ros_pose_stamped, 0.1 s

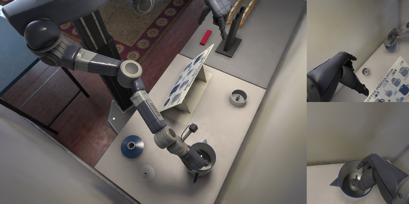R 704 11 152, 6 48 -88, 99 -16 -2, 22, tips 15 21 124, 15 72 126, 6 43 71, -9 41 64, -22 40 56. L 419 299 497, 2 -2 -100, -100 -2 -1, 72, tips 15 12 123, 15 -106 124, 6 -43 74, -10 -40 66, -21 -39 60. Base. Camera 761 -195 1028, -42 22 -88, 63 77 -11
right_pose: {position: {x: 0.7041, y: 0.0113, z: 0.1523}, orientation: {x: -0.739, y: -0.625, z: -0.183, w: 0.170}}
right_gripper: {position: 0.0218}
right_thumb: {thumb_x: 0.0148, thumb_y: 0.0209, thumb_z: 0.1242}
right_index: {index_x: 0.0148, index_y: 0.0718, index_z: 0.1260}
right_middle: {middle_x: 0.0063, middle_y: 0.0435, middle_z: 0.0708}
right_ring: {ring_x: -0.0095, ring_y: 0.0407, ring_z: 0.0645}
right_little: {little_x: -0.0216, little_y: 0.0401, little_z: 0.0563}
left_pose: {position: {x: 0.4192, y: 0.2991, z: 0.4974}, orientation: {x: 0.714, y: -0.700, z: 0.014, w: 0.003}}
left_gripper: {position: 0.0718}
left_thumb: {thumb_x: 0.0151, thumb_y: 0.0123, thumb_z: 0.1230}
left_index: {index_x: 0.0154, index_y: -0.1055, index_z: 0.1238}
left_middle: {middle_x: 0.0060, middle_y: -0.0434, middle_z: 0.0741}
left_ring: {ring_x: -0.0098, ring_y: -0.0400, ring_z: 0.0662}
left_little: {little_x: -0.0215, little_y: -0.0392, little_z: 0.0597}
base: {forward: 0.0000, left: 0.0000, turn_left: 0.000}

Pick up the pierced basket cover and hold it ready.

right_pose: {position: {x: 0.7040, y: 0.0113, z: 0.1522}, orientation: {x: -0.739, y: -0.625, z: -0.183, w: 0.171}}
right_gripper: {position: 0.0194}
right_thumb: {thumb_x: 0.0147, thumb_y: 0.0225, thumb_z: 0.1241}
right_index: {index_x: 0.0150, index_y: 0.0706, index_z: 0.1257}
right_middle: {middle_x: 0.0063, middle_y: 0.0430, middle_z: 0.0733}
right_ring: {ring_x: -0.0095, ring_y: 0.0408, ring_z: 0.0654}
right_little: {little_x: -0.0216, little_y: 0.0401, little_z: 0.0582}
left_pose: {position: {x: 0.4192, y: 0.2993, z: 0.4974}, orientation: {x: 0.714, y: -0.700, z: 0.014, w: 0.003}}
left_gripper: {position: 0.0716}
left_thumb: {thumb_x: 0.0150, thumb_y: 0.0120, thumb_z: 0.1231}
left_index: {index_x: 0.0156, index_y: -0.1056, index_z: 0.1242}
left_middle: {middle_x: 0.0060, middle_y: -0.0434, middle_z: 0.0740}
left_ring: {ring_x: -0.0098, ring_y: -0.0401, ring_z: 0.0660}
left_little: {little_x: -0.0213, little_y: -0.0392, little_z: 0.0597}
base: {forward: 0.0001, left: 0.0000, turn_left: 0.000}
